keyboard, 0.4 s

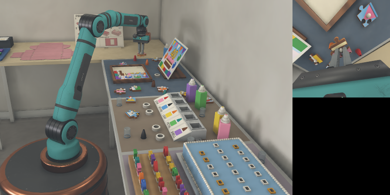R -24 615 2165, 0 100 0, -95 0 31, 12. Base. Camera 710, 1 41 91, 100 -2 0

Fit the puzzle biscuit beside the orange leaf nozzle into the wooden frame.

> a20 r2 s52 e16 x2
